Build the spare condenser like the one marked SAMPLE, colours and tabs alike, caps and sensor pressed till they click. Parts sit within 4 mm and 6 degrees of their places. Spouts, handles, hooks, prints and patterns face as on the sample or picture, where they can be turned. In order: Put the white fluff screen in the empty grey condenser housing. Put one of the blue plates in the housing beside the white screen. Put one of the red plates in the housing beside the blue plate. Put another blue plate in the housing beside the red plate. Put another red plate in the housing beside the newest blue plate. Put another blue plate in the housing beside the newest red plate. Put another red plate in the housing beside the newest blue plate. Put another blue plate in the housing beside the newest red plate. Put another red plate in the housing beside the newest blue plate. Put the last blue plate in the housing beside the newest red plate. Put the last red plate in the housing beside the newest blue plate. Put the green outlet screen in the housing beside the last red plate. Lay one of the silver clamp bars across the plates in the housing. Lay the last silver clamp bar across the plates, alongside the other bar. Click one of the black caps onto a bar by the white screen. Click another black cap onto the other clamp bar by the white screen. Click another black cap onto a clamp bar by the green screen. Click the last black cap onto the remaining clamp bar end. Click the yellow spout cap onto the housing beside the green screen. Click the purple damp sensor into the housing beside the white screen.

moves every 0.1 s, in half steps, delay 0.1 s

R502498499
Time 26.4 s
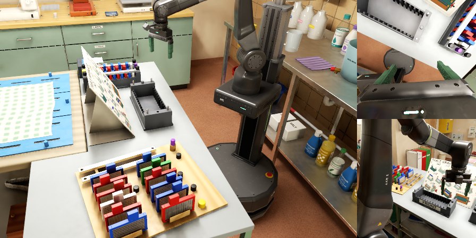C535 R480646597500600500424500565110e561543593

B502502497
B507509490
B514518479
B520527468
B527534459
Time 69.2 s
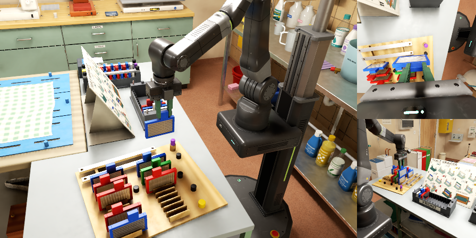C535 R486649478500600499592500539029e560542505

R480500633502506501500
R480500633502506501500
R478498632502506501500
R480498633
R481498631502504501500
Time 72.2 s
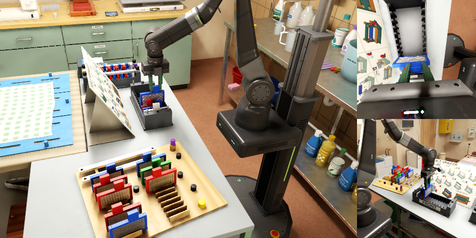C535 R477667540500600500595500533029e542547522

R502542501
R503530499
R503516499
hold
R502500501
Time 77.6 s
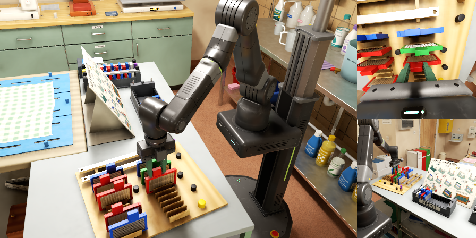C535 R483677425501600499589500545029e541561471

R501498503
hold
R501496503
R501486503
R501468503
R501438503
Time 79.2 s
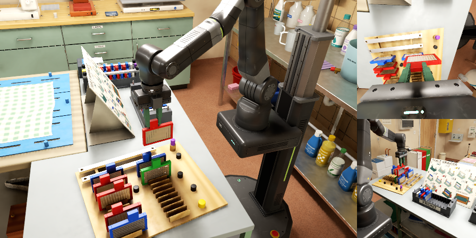C535 R478649461500600499591500542029e552546499

R483498630500506500500
R483498630500506500500
R485498630502506501500
R485500630502506501500
R483500630502506501500
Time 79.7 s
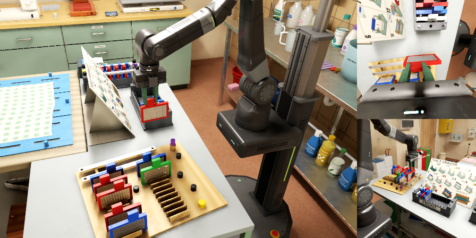C535 R474648499500600499593500537029e553543511

R482500629502506501500
R482498629
R484498623502504501500
R484500615
R487500593
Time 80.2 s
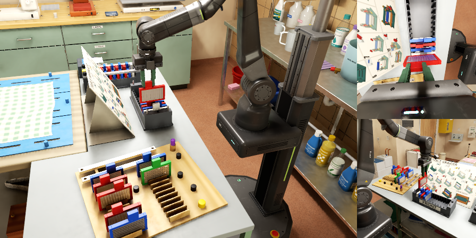C535 R469648529500600499594500533029e549544520

R491500569
R495498539
R498498518
hold
hold
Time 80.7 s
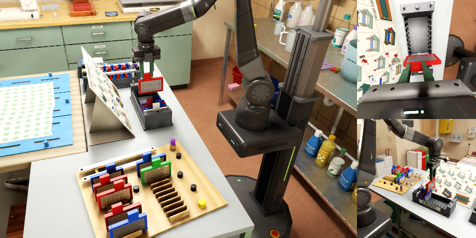C535 R467649542500600500594500533029e546545523

R503498499
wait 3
R503498497
R504498495
hold
hold
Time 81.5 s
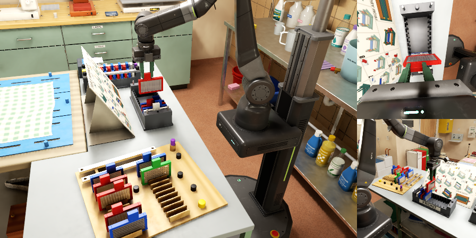C535 R468649542500600500594500533029e547545523

hold
R502506501498502499500
R502518501
R500538500
R500558500
R503570499
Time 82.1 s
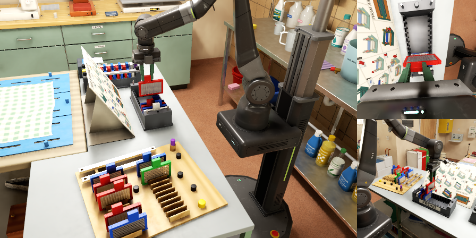C535 R467655542500600499595500532029e542547523

R503572499
R503564499
R502556501
R502542501
R503530499
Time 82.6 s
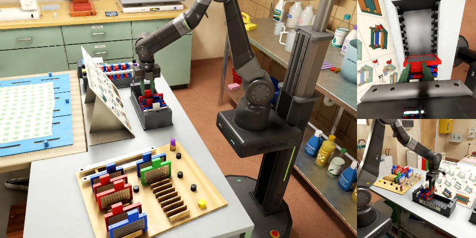C535 R467672542500600499595500532029e532551524

R503514499
R503504499
hold
hold
R502498501500500500513
hold
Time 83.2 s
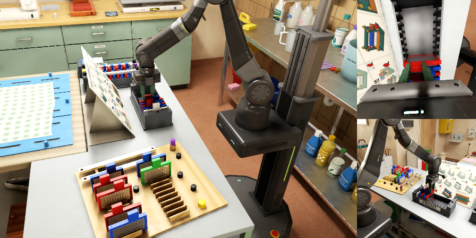C535 R467676542500600499595500532029e531552524

hold
R503498499
hold
hold
R503496499
R503484499
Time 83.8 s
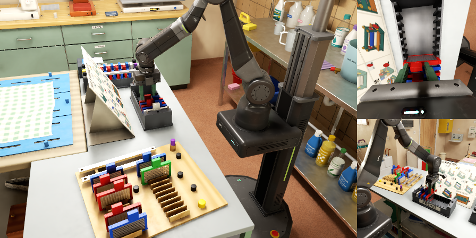C535 R467676542500600499595500532042e531552524

R503470499
R503462492
R503464478
R503476448
R502492420
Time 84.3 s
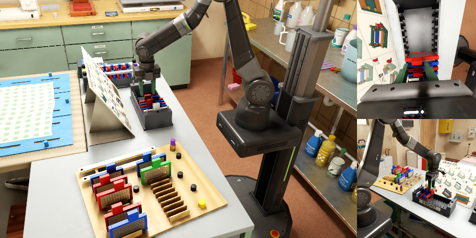C535 R468668539500600499595500532042e537549521

R502498393500498500500
R503498374
R504498364500498500500
R505500362500496500500
R504500364
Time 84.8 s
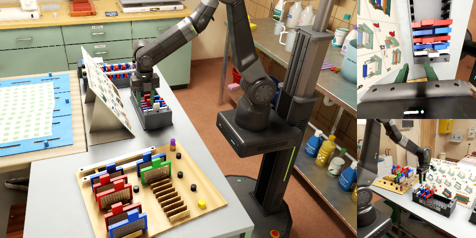C535 R468668507500600500594500534042e538549508

R504498364498496499500
R502498363498494499500
R502500363
R502500363497496501500
R504500364497494501500
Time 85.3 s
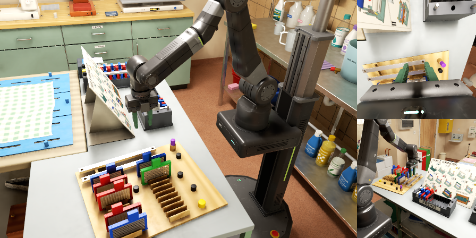C535 R468668471500600500593499537042e538553492

R504498364500494500500
R504498364500494500500
R502500363
R501498365498496499500
R501498365498496499500
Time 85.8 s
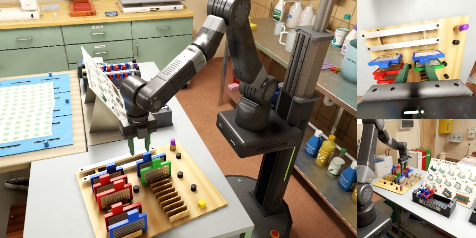C535 R468668430500600501591499542042e536562474

R503500366497496501500
R503500366
R502500370
R502502382500498500500
R502504399
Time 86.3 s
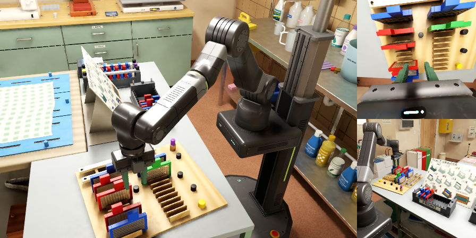C535 R469668397500600500590500544042e533579454

R502506427
R502506456
R502502482
R500500494
hold
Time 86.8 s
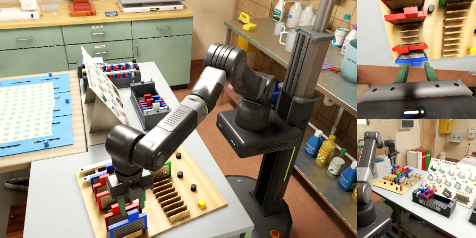C535 R469670382500600501590500545042e532588446

hold
hold
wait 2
R503496505
R502496507
hold
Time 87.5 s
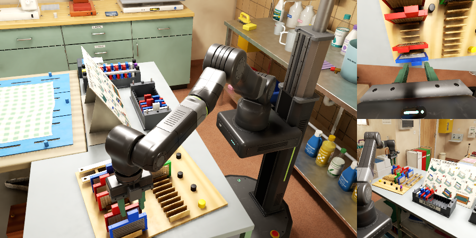C535 R469670383500600500590500545042e532588447

hold
hold
R501506503
R501514503
R501526503498500499500
R501530503
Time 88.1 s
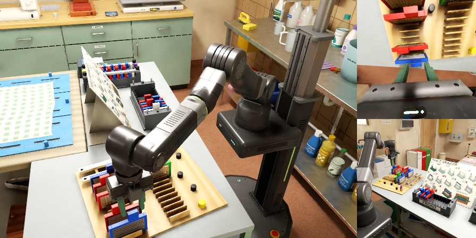C535 R469672383500600500590500545042e532589446

R499524502
R501512503500500500460
R501502503500500500460
R501498503499500502460
R501498503499500502461
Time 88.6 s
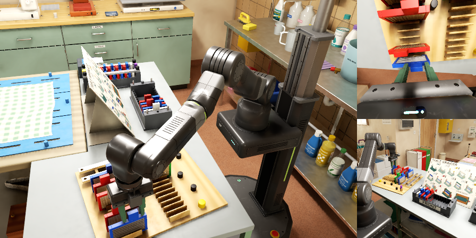C535 R469677383500600500590500545029e532590446

hold
hold
R501496503
R501486503
R501466503
R501434503
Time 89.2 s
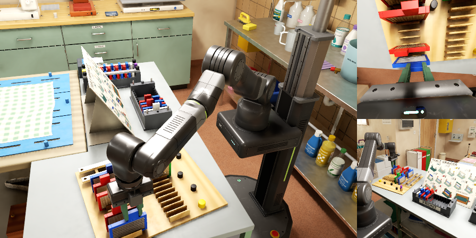C535 R469674383500600500590500545029e532589446

R502408507
R503400522
R502408543
R503430573
R504454601
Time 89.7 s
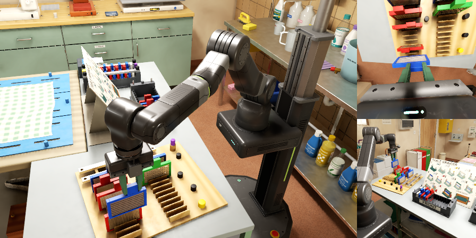C535 R469652391500600499589501545029e535576455

R504476620
R504490630501502498500
R505498635
R505498635502504501500
R505496635
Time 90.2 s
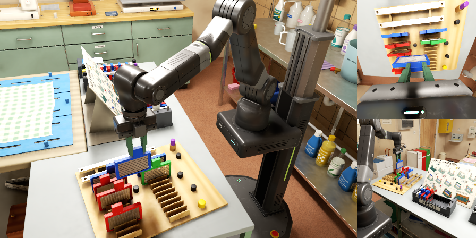C535 R470649429500600500590500543029e541558477

R505496635500504500500
R505498635500504500500
R503498634500506500500
R504498632502506501500
R505498635502504501500
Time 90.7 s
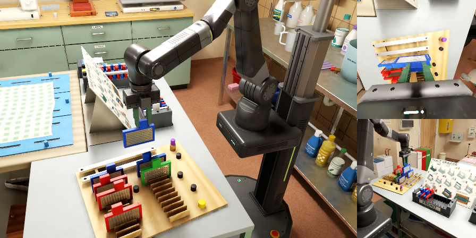C535 R471649461500600499592500539029e547548495

R505498635502504501500
R506498633500506500500
R504498632
R506496633502504501500
R506496633503504499500
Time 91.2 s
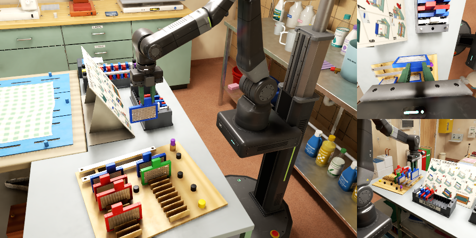C535 R472649497500600499594501535029e552544510

R504498632503504499500
R501500633
R503498634502502501500
R503498628
R504498620
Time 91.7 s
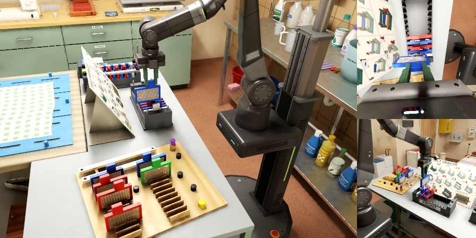C535 R473649532500600499594500533029e552543520

R501498597502502501500
R501498572
R500498542
R502498520
hold
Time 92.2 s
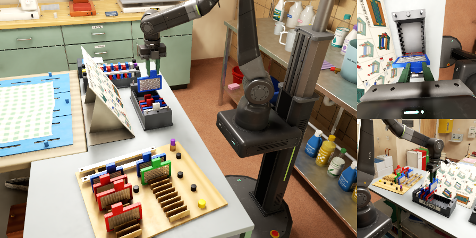C535 R473649550500600500595500532029e550544525

R500498500
hold
hold
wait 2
R503498497
R504498495
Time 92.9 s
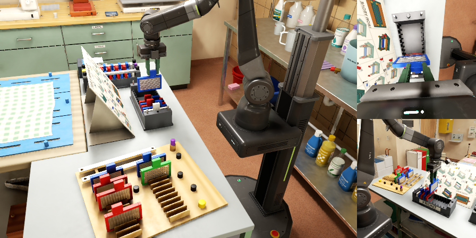C535 R473649550500600500595500532029e550544525

hold
hold
hold
R501506498
R501518498
R502538501
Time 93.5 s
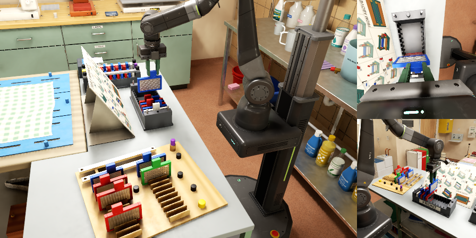C535 R473651549500600500595500532029e549544525

R502558501
R503570499
R503572499
R503566499
R503556499
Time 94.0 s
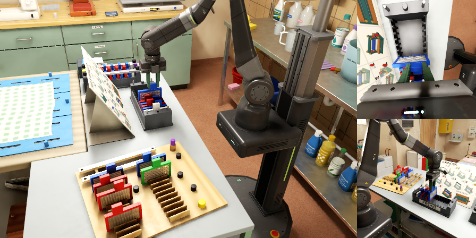C535 R473668549500600500595500532029e539548526

R503542499
R503528499
R502514501
R502506501
hold
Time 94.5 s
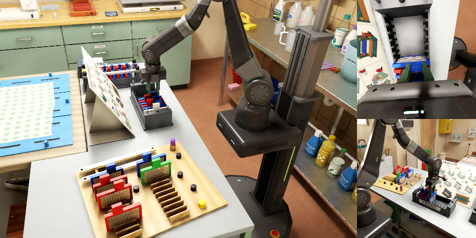C535 R473676549500600500595500532029e534551527

hold
R503500499500500500513
hold
hold
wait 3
R500490500
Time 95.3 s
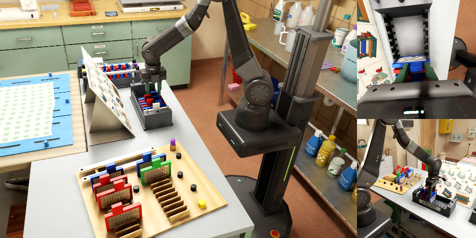C535 R474676549500600500595500532042e534551527

R500476500
R501466496
R504462489
R500468470
R497482446
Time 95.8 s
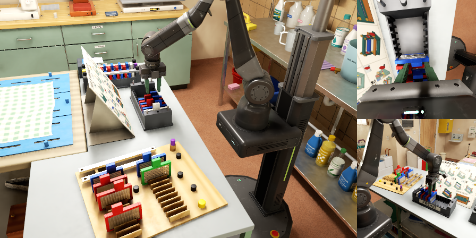C535 R473668546500600500595500532042e539548525

R494496418
R492500394500498500500
R489498378
R488498373497498501500
R489500372497496501500
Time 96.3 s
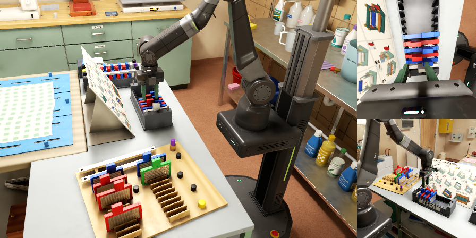C535 R471668522500600500594500533042e540548514

R489500372
R489498370500496500500
R489498372500496500500
R489500372498496499500
R489500372498496499500
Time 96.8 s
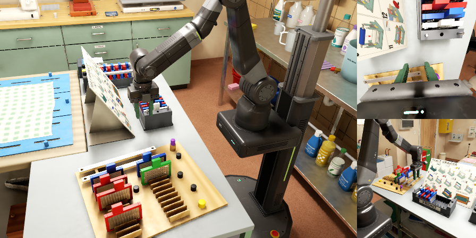C535 R467668487500600501593500536042e537551499

R489498372497494501500
R489498372497494501500
R488500373498496499500
R488500373498496499500
R488498373499496502500
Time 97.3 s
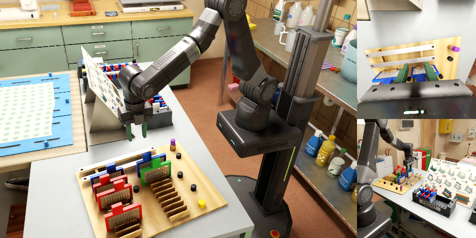C535 R464668452501600500591499540042e533559483

R488498373499496502500
R488498373498496499500
R488500373498496499500
R490500374
R489500376
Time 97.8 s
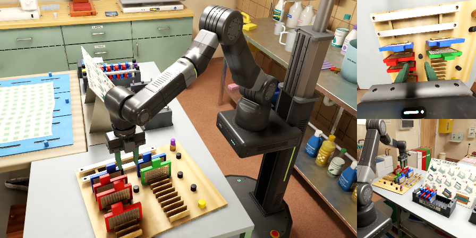C535 R460668417500600500590500544042e529573464

R488502386497498501500
R489504401
R494504424
R498504451
R498504474
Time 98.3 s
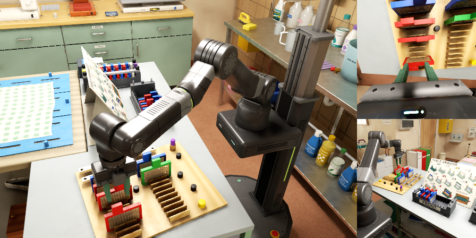C535 R457669390500600500590500545042e526590449

hold
R500500500500498500500
hold
R501498503500500500500
hold
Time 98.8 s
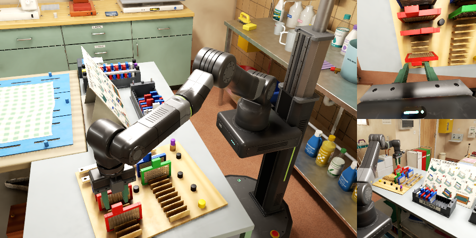C535 R457670388500600500589500545042e526592448

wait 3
R501498504
R502498507
hold
R501496503
hold
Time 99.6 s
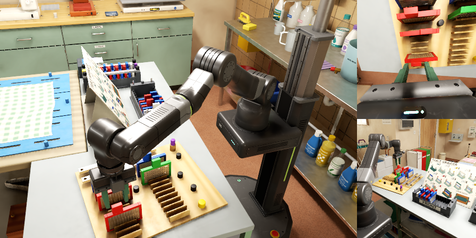C535 R457670389500600500589500545042e526592449

R501500503
R501506503
R501514503
R501524503
R501528503
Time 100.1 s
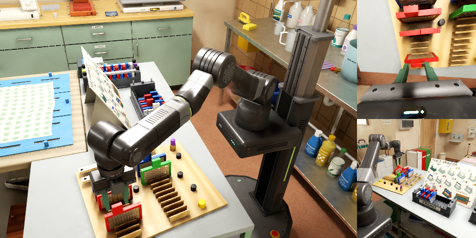C535 R457674389500600500589500545042e525593448

R501522503
R501512503500502500460
R501504503500502500460
R501500503500500500460
hold
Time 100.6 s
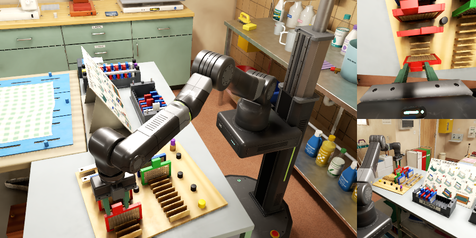C535 R457677389500600500590500544042e525594448

hold
hold
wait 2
R501498503498500499470
hold
R501496503
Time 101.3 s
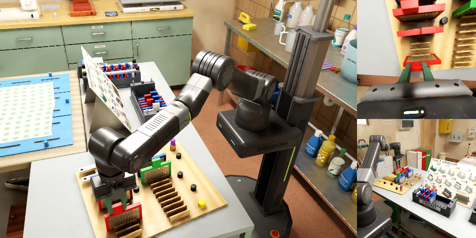C535 R457677389500600499590500544029e525594448

R501486503
R501468503
R501436504
R501410509
R502400526
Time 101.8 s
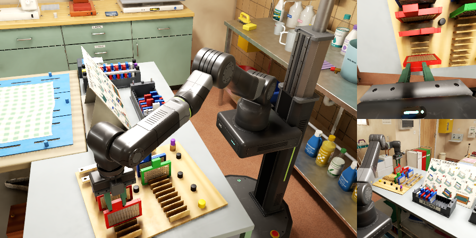C535 R457665389500600499590500544029e526590450

R503410547
R504430575
R506452601
R508472621502502501500
R507488629
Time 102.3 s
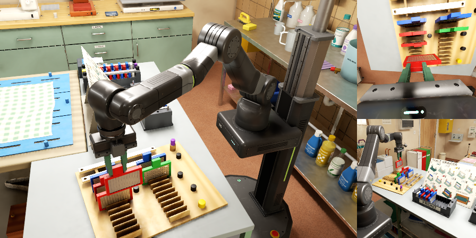C535 R458649407500600499590500544029e531571465

R507496629500502500500
R507498629500504500500
R508498632
R508498632501504498500
R506496631501504498500
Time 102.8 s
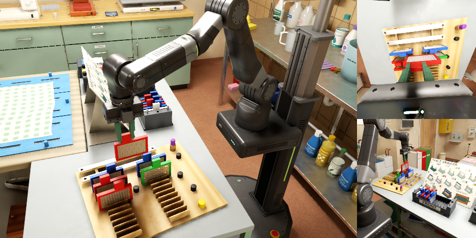C535 R460649445500600499591500541029e537556485

R506498631502506501500
R506498631
R507498629502504501500
R507496629500506500500
R509498630
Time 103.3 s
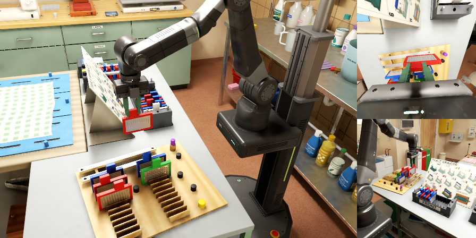C535 R461649477500600500593500538029e542549501

R509498630500504500500
R507498629503504499500
R507498629503504499500
R507498629502504501500
R507498629
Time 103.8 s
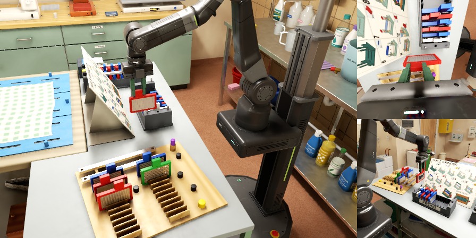C535 R463649515500600499594500534029e544546514

R507496629
R507498623
R506498614500502500500
R505498592
R502498568
